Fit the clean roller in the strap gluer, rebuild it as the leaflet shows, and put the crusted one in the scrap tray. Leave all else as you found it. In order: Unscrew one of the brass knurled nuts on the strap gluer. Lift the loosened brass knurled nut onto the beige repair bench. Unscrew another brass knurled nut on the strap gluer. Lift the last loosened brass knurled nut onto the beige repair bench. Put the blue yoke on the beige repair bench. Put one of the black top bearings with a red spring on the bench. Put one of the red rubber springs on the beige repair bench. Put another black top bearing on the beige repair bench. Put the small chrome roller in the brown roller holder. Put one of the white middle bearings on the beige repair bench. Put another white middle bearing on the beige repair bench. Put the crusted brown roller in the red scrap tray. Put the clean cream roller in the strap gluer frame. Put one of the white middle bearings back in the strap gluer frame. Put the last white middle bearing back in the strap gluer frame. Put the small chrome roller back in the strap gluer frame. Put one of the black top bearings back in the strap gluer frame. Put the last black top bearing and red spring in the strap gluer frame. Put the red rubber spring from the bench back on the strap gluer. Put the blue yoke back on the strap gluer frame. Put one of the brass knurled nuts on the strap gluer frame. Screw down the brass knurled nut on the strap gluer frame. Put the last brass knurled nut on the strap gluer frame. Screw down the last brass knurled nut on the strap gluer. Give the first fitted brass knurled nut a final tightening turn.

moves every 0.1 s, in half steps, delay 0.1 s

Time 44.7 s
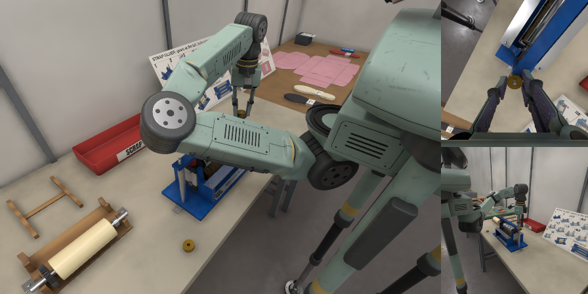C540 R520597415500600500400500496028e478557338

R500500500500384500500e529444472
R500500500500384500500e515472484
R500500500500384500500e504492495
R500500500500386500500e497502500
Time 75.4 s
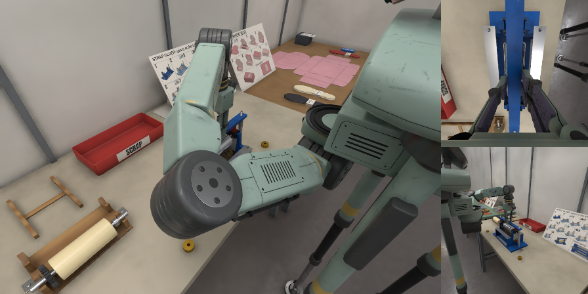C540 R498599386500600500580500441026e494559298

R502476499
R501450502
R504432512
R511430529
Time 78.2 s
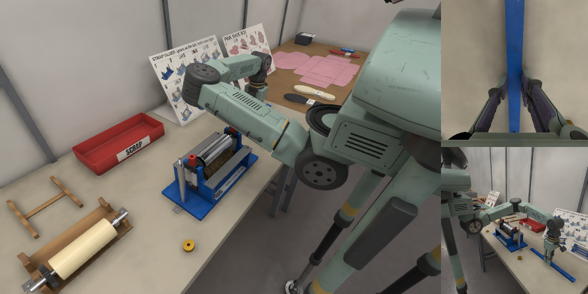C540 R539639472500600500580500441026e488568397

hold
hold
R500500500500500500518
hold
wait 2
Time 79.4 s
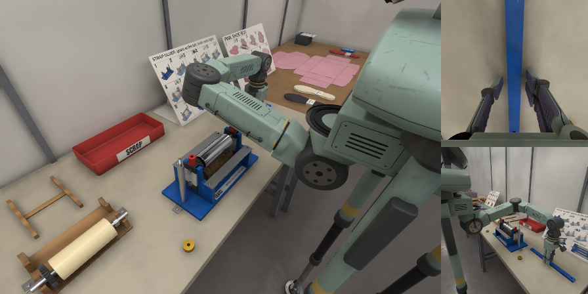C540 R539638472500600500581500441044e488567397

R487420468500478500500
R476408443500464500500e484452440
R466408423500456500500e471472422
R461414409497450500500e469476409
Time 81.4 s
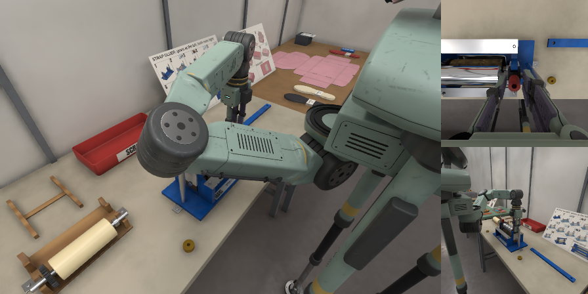C540 R513608406501600500559500580031e482556321

hold
hold
hold
hold
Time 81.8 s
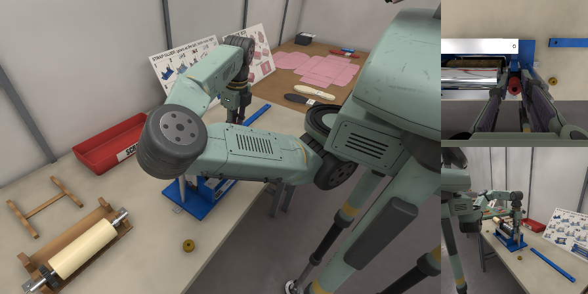C540 R513608406501600500559500580024e482556322

hold
R500500500500500500490
hold
hold
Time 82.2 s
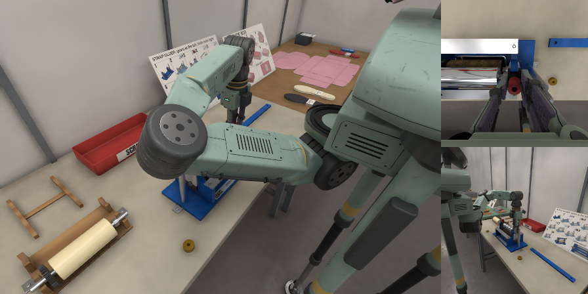C540 R513608406501600500559500580023e482556322

hold
hold
R500476500
R501450502
R506426508
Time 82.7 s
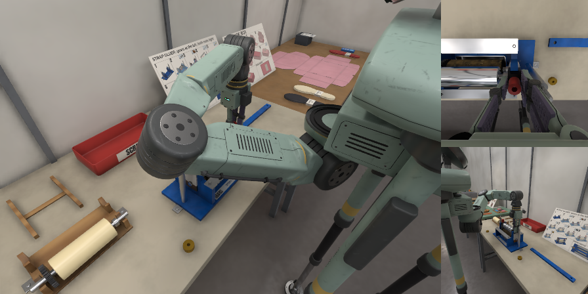C540 R513605406500600500559499581023e483554322

R517414520
R532424541498500501500e506452560
R548446559e491476593
R558488574e486492607
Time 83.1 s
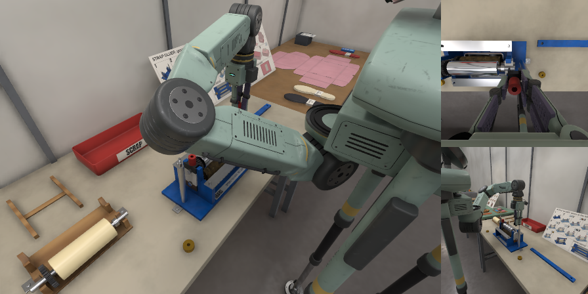C540 R518588413500600500559500581023e484546334

R565526579e483510616
R562558576e480532616
R555580569e482552607
R547592562e490546589
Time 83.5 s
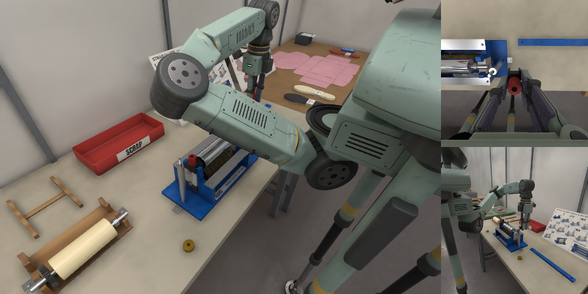C540 R533598431500600499559501581023e480551359

R544600557e498536576
R538602552e501534566
R531604547e502538560
R523596535e501538546
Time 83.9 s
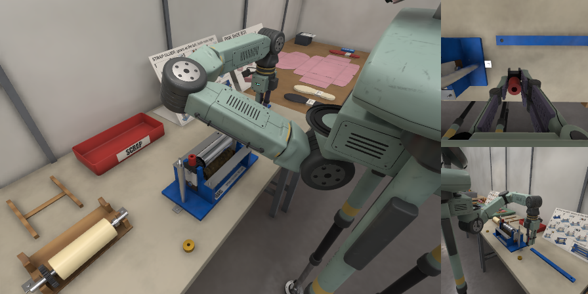C540 R540617441500600499559501581023e481559376

R516588525e500538534
R508568514
R501548504
R500528500
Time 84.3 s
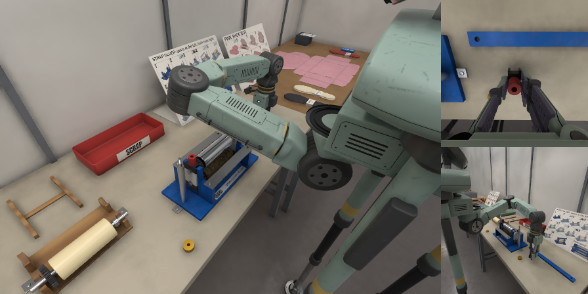C540 R543634446500600499559500581023e481565382

hold
hold
hold
R500502500500500500515
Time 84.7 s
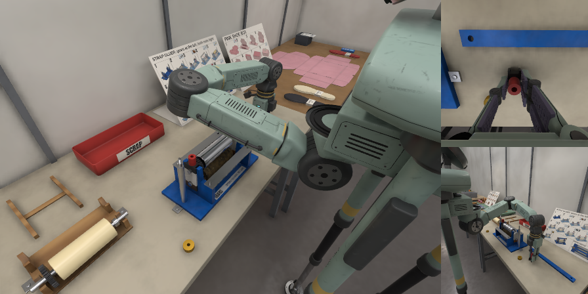C540 R543636446500600500559500581023e481566382

hold
R500500500
hold
hold
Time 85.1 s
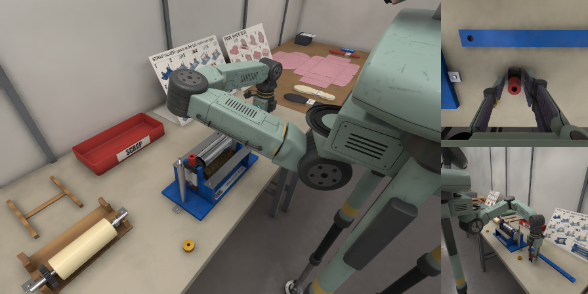C540 R543636446500600500559500581038e481566382

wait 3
R500476500
R499448498500500500493
R497426490
R495418476
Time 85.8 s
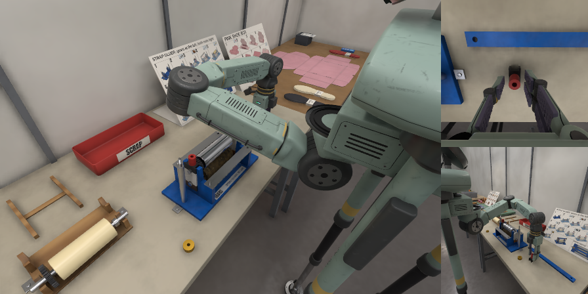C540 R543629446500600500559500581037e481561379

R485420449
R476426419e482480414
R465434397e480490391
R459442392e484498379
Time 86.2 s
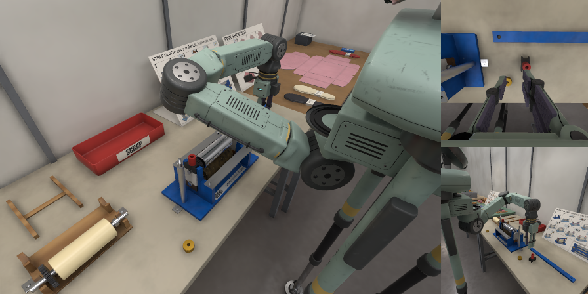C540 R539611432500600501559499580031e478556361

R451450392e488512375
R444452392e495522370
R435454394e510518364
R429456398e531502352
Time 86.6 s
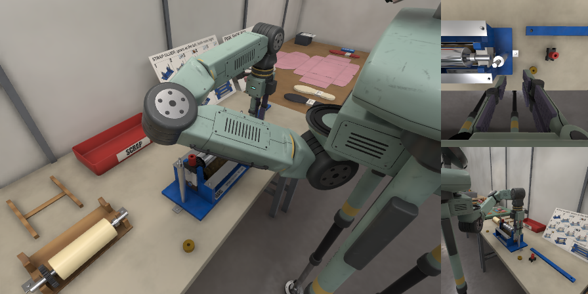C540 R528600409500600501559499581031e478560332

R424460405e552488354
R416460408e567484360
R408464411e578482372
R405472416e588474389
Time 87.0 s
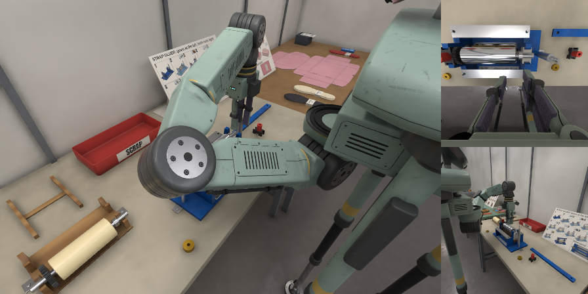C540 R508590386500600501559499581031e492557301

R402486420e577488412
R402498423e561502434
R419520436e551504448
R439542450e542504459
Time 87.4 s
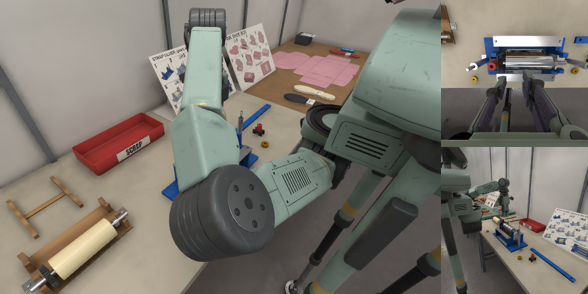C540 R490589371501600501559499581031e506557286

R463552470e524512472
R483554487
R495552496
R500544500
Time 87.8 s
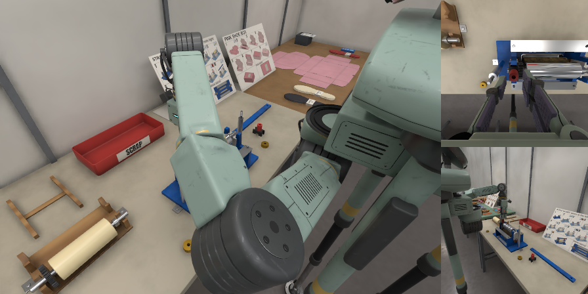C540 R483600366500600500559500581031e509561282

R501526502
R500510500500500500482
R500502500
hold
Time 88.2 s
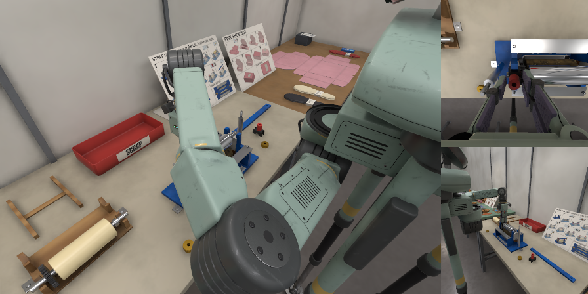C540 R483605366500600500559500581028e508562281

hold
hold
hold
R500500500500500500492
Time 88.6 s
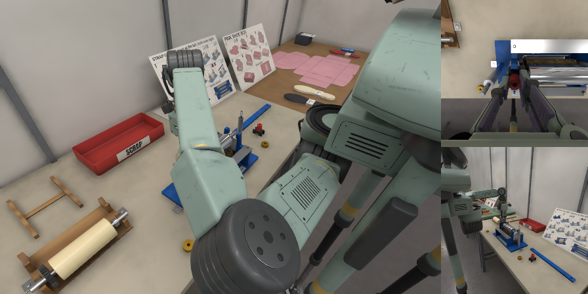C540 R483605366500600500559500581019e508562281

hold
hold
hold
hold
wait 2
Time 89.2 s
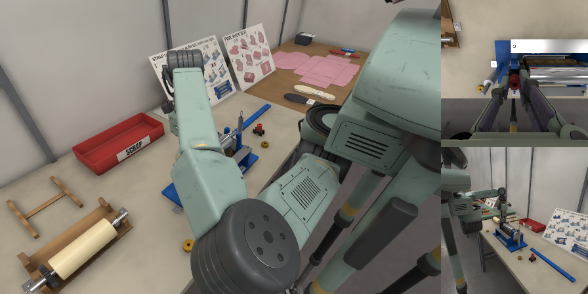C540 R483605366500600500559500581018e508562281

R500476500
R501452494
R506446474
R510456449e553478471
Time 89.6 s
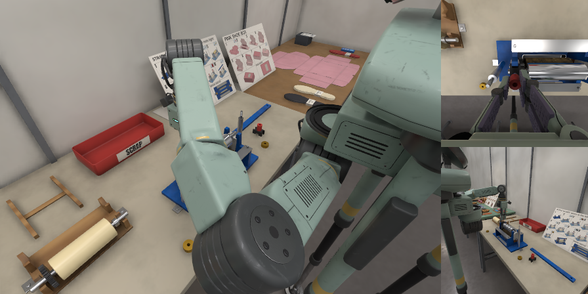C540 R484597364500600500559500580018e511559281

R502488422e579490452
R490520404e594500446
R473548401e581524448
R457564407500500500500e563524464
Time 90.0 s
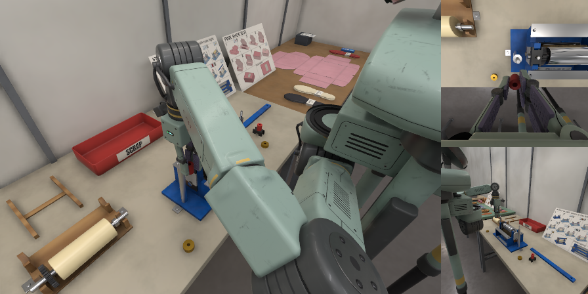C540 R482600344500600500559499581018e529560270

R448576419e545518477
R445580424
R442586431
R444590437
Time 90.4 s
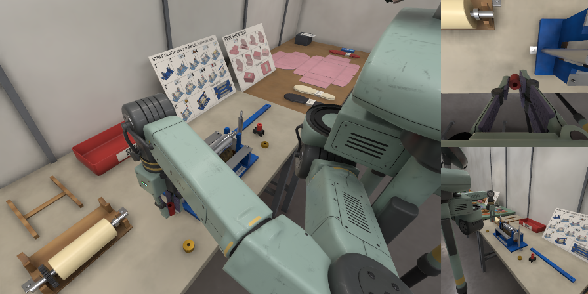C540 R470617327501600501559499580018e535568265

R455588451
R470580465
R484566482
R494548495
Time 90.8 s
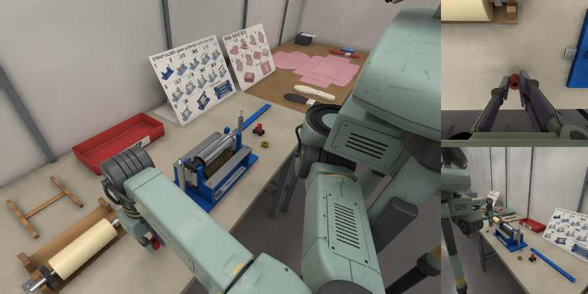C540 R463635318501600501559499581018e535577264

R498526501
R500510503
hold
hold
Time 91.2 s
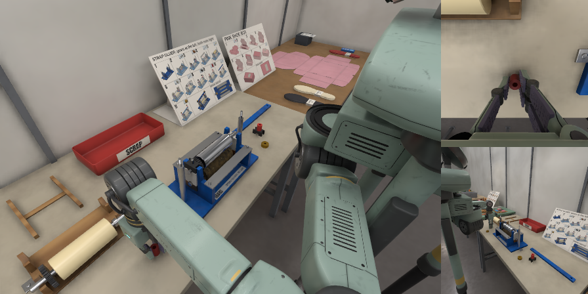C540 R463638318500600500559500581018e535579264

R500500500
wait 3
R500500500500500500520
hold
hold
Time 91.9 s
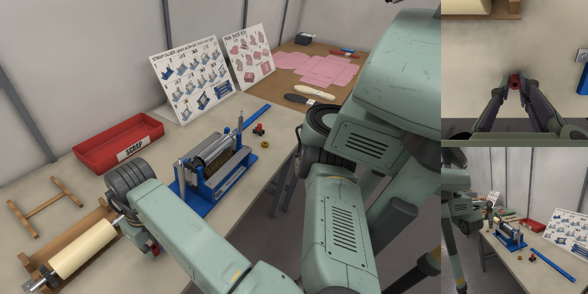C540 R463638318500600500559500581021e535579264

hold
hold
hold
hold
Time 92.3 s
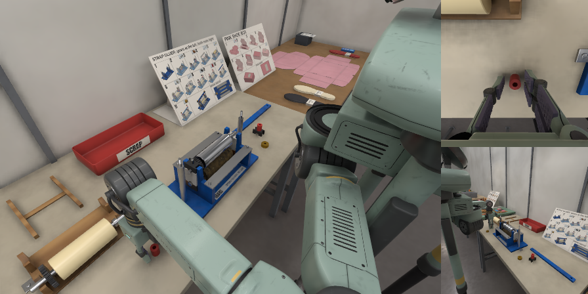C540 R463638318500600500559500581038e535579264

hold
R498480501
R500456503500500500482
R507432510
R515416521
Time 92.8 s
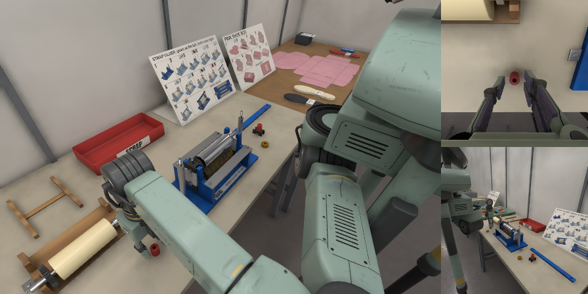C540 R463629319500600500559500581031e535574264

R531412539
R544414554
R551420564
R553424570
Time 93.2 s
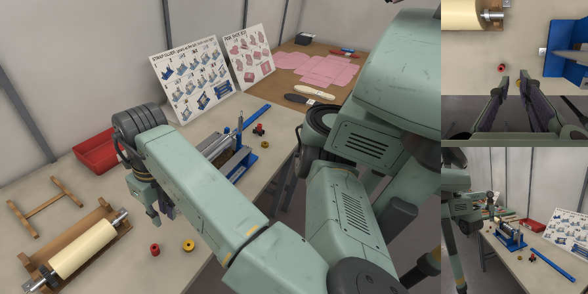C540 R472610330499600500559500581020e535563267

R552430576
R550434582
R543446593e450464536
R532462598e429480542
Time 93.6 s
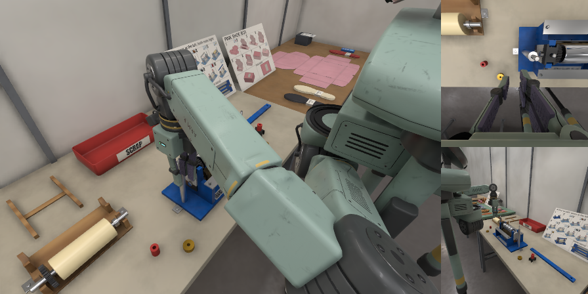C540 R483595348499600500559501581020e529553273

R516490590e423494544
R504516574e424516538
R498536548e442528522
R498548521
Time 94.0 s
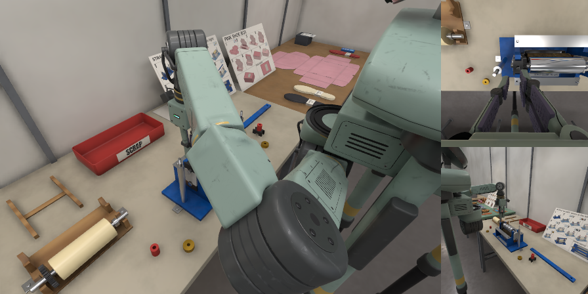C540 R484598364500600500559500581020e514554281

R499546506
R500538503
R500524500
R500508500500500500480
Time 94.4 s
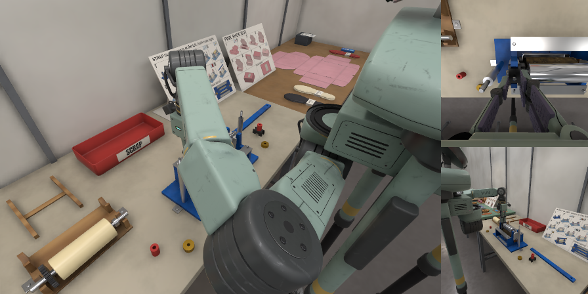C540 R484606365500600500559500581020e512558280

R500502500
hold
hold
hold
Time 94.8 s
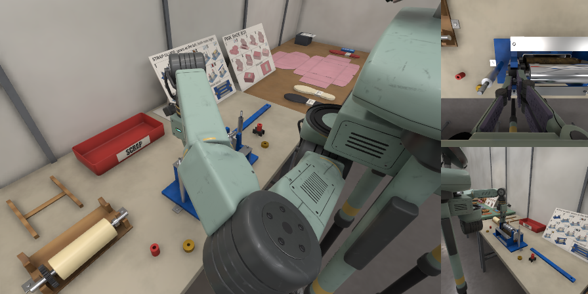C540 R484606365500600500559500581007e512558280

hold
hold
hold
hold
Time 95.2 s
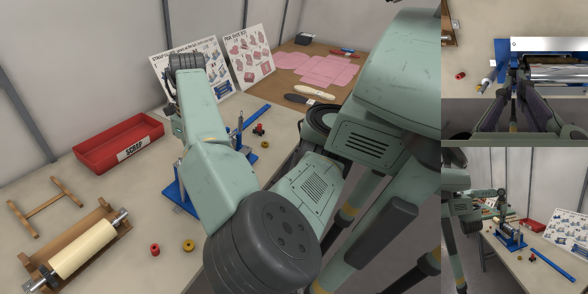C540 R484606365500600500559500581007e512558280

hold
R500476500
R500452497
R506440488
R512438476
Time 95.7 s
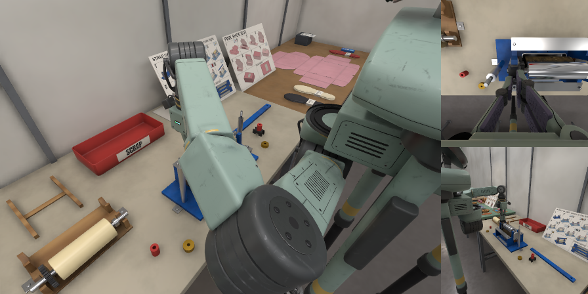C540 R485597364500600500559500581007e514555280

R518456453
R517486428
R503522416e570532449
R483556416e570530457
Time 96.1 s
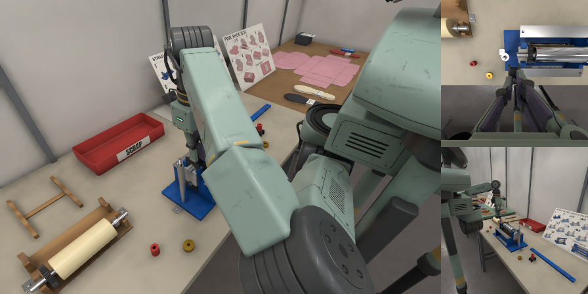C540 R487594350500600501559500581007e526558272

R466578426e564518466
R457590437e544518478
R454596450
R455598461
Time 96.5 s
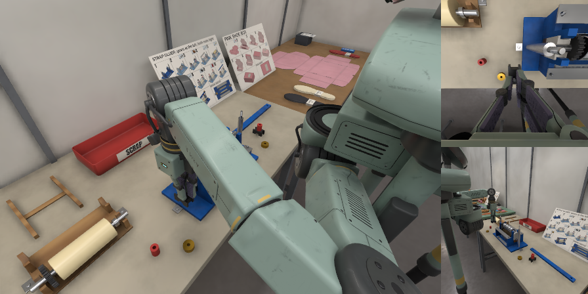C540 R479612336501600500559499581007e535564267

R464596471
R479584481
R489568491
R496548498
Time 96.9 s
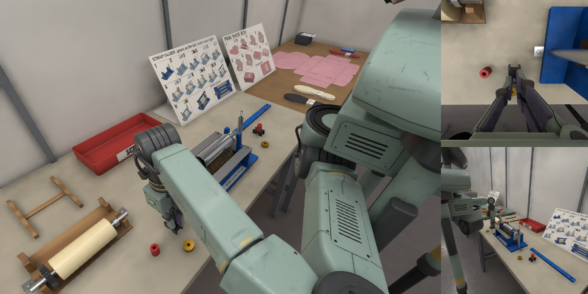C540 R474631331501600500559500581007e534574265

R500526500
hold
R500502500
hold
hold
R500500500
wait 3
R500500500500500500515
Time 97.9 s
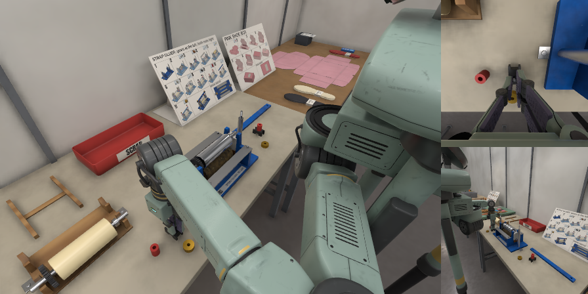C540 R474634331500600500559500581007e534575264

hold
hold
hold
hold
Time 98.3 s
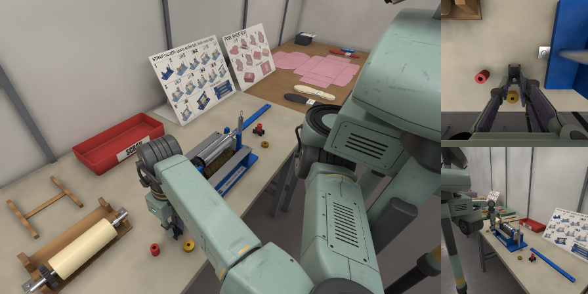C540 R474634331500600500559500581022e534575264

hold
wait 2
R500478500500500500536
R502454503500504500500
R516428515500516500500
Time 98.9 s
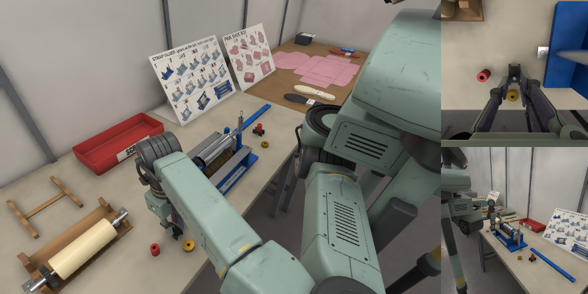C540 R474629331500600500560500580026e534573265

R531414532500530500500
R545414549500542500500
R556420560502550499500
R562424571500558497500
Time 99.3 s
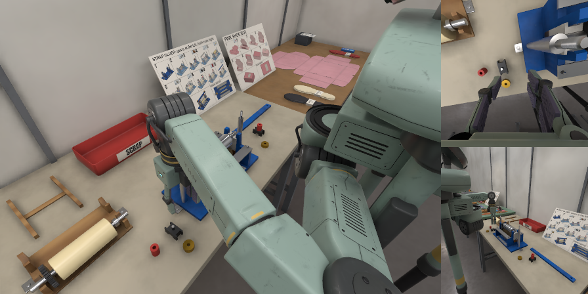C540 R483610341499600500581501559058e533565267

R560432580499566498500
R551442591499574498500
R542452598500582497500
R530468606500588497500
